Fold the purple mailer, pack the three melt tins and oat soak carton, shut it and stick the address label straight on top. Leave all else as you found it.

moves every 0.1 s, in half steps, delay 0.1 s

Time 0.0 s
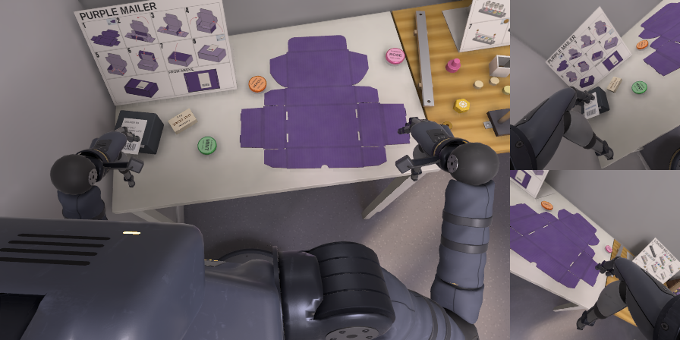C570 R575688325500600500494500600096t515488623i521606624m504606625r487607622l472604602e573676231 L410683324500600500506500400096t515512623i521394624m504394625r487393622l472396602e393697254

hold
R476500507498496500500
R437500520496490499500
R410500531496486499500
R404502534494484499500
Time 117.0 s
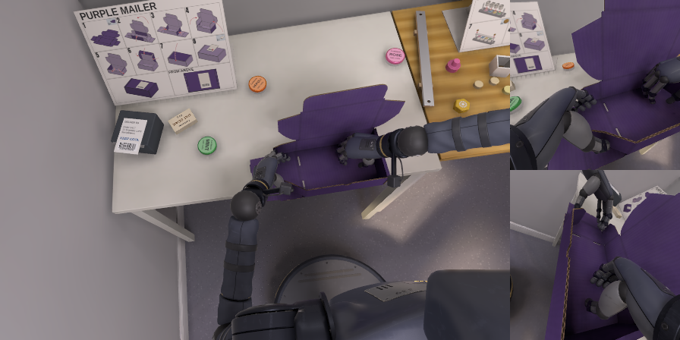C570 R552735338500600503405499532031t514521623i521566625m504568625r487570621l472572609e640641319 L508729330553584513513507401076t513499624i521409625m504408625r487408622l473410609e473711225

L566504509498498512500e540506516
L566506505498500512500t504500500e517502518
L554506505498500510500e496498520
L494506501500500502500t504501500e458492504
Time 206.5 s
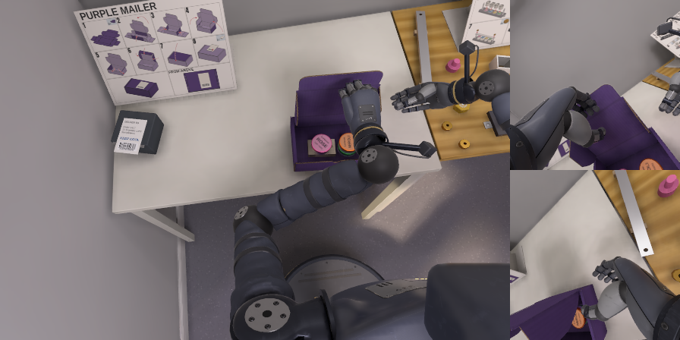C570 R582712374408538486520573565062t515508625i521586625m504586625r487587621l473589609e654681289 L548677354498583555503555417033t515477624i521430625m504429625r487428622l472426610e483693285

R480510539482520519500 L502438541524500501500
R481508535484518517500 L498442538522500500500e495474525
R488506520489512512500 L499464524515500499500
R496500507 L500488508506500499500
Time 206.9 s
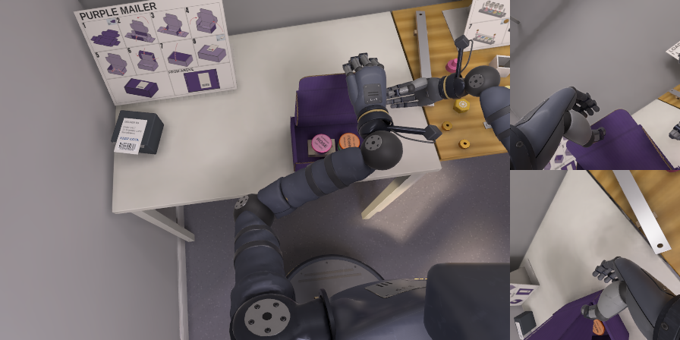C570 R578713383403523496517583552062t515508625i521586625m504586625r487587621l473589609e646684294 L548664363498573569503569428033t515477624i521430625m504429625r487428622l472426610e483688291

L500498500
hold
R496500499 L498502502t500499500r500501500l500502500
R478502500498496500500 L500514512502500500500t500495500i500502500m500501500
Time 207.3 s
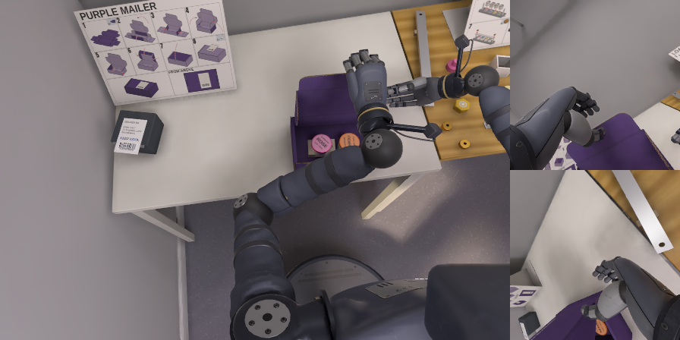C570 R578713383403522496517583552062t515508625i521586625m504586625r487587621l473589609e646684294 L548664364498572569503569428033t515477624i521430625m504429625r487429622l472426610e483688291

R457502500496492501500 L499526524t500497500i500503500m500503500r500503500l500503500
R449500498496492501500 L498532528502500500500t500495499m500502500r500503500l500503500
R447502498496492501500 L497530524t501488497i499507499m500504499r500506500l500506500
R449502498496492501500e473494523 L499532514t500497500i500504500m500505500
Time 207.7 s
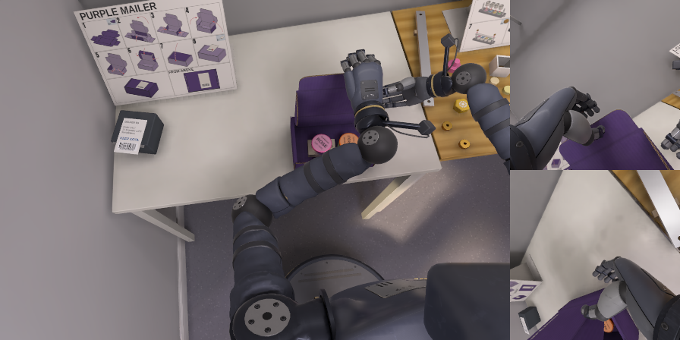C570 R568713382403521490513585551062t515508625i521586625m504586625r487587621l473589609e640685298 L548670369497571570503570429023t515470623i521433625m504432625r487432622l472431610e482689289

R449502498496490501500 L501534504t500499501i500504500r500505500l500506500
R449500498496492501500 L500522500t499502502i500503501m500504501r500505500l500506500
R450502496494492501500 L500508500t500499501i500504500m500505500r500505500l500506500
R454500497496492499500 Lt500499500i500505500m500505500r500505500l500500499
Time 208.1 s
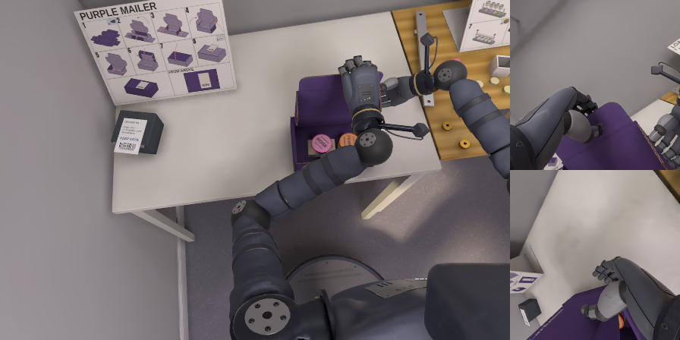C570 R557714381404520483509587548062t515508625i521586625m504586625r487587621l473589609e633683303 L548674370497571571503571429017t515469625i521439626m504437626r487439622l472437610e482691288

R460502498496494499500 L500504498t500501500i500506500m500506500r500505500
R464502499496494501500 L500504498502500500500m500505500r500505500
R468502498496494501500 Li500505500m500505500r500505500
R479502494 L500502498504500499500i500501500m500506500r500505500
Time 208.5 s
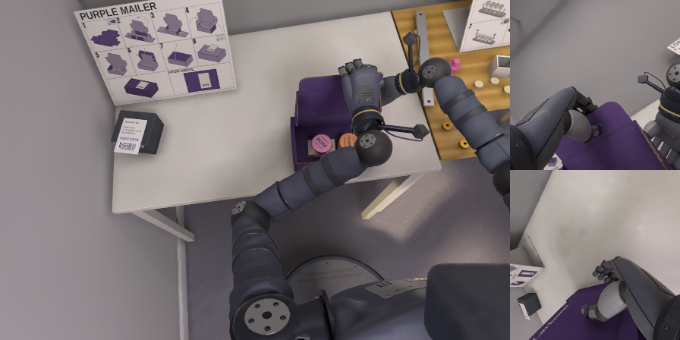C570 R550714381404519478507589546062t515508625i521586625m504586625r487587621l473589609e628683305 L548675369497570571502571430012t515470625i521443626m504443626r487444622l472435609e482691287

R489502492498500500500 L499504496504500499500m500506500r500504500
R496504491496500501500 L499504494506500501500t501486496i499508497m500502498r500504500
R495502493 L499504494508500502500t503474491i499515494m501503497r501504498
R497502495 L500504490514500501500t504466485i499519491m501505495r501506497l501501500
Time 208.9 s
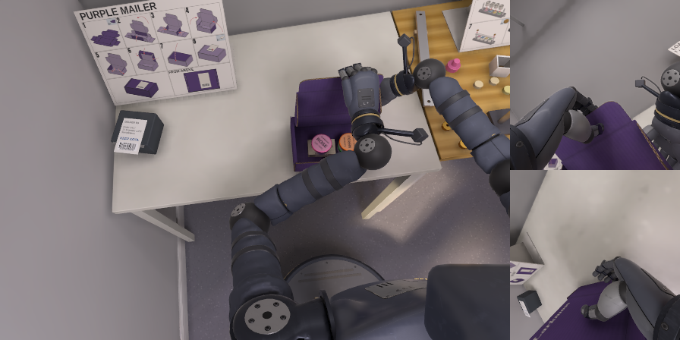C570 R547715379404518477506590544062t515508625i521586625m504586625r487587621l473589609e626683305 L548675368497567574502574433005t515467624i521446625m504448624r487448622l472436609e481692286

R498500498 L501504486522500500500t504469486r501507497e485510485
R500500498502500498500l499501500 L501504484529500500500t503470486i498514494m500507496r501506497
L501504484531500500500i497512495m500506497
R500500498 L500506482532500502500r501506497
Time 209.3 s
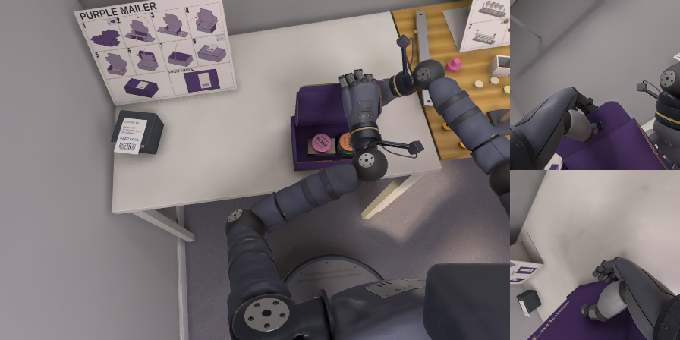C570 R547715379405519477507589545062t515508625i521586625m504586625r487587621l472590609e626684305 L548676365497553585502585447001t515465623i520449624m504449623r487448622l473436609e478695282

L500510482533500500500
R500500498502500500500 L500514480535500501500
Rl500499500 L500518480535498501500e491508484
R500498498502502500500 L500524478535498501500
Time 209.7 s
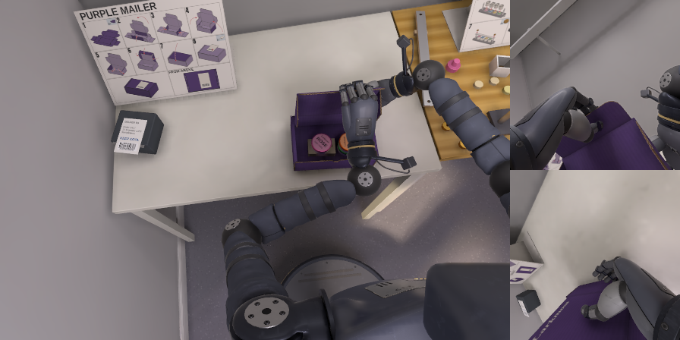C570 R547715379405519476506589546062t515508625i521586625m504586625r487587621l472590609e627684305 L548677362497535594501594465000t516465623i523449624m504449623r487449622l472436609e476697278

Rl500500499 L500532480535498501500
Rl500498499 L500540482532500502500t503470487i497514495m501508497r502508496
R500500500502500498500l500498500 L499548484528500502500
Rl500498500 L501552486520500502500i495516493m500510496
